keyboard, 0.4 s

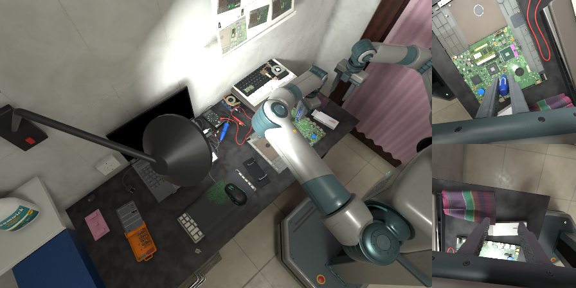R 545 984 786, 0 100 0, 64 0 -77, 60. L 348 1012 685, 0 100 0, -34 0 94, 19. Base. Camera 1131, -5 88 47, 100 5 0

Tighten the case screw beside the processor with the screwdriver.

L> d1 f1 w1 x19
